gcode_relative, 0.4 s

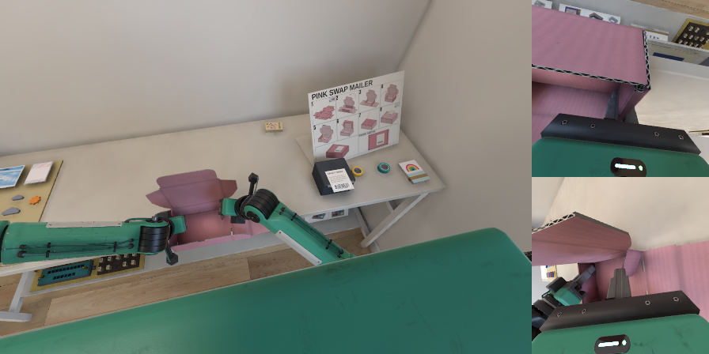R 486 53 867, 43 55 -72, 4 -80 -59, 0. L 506 226 822, 59 0 -81, 0 100 1, 7. Base. Head -12 55. Camera 123 -14 1547, 56 -12 -82, -21 -98 0

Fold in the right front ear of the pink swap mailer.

T1 G91 G1 X-60.0 Y-34.7 Z16.2 A1.1 B10.3 C7.3 S0.0
T2 G91 G1 X-0.1 Y-0.4 Z0.1 A0.0 B0.0 C0.0 S0.0
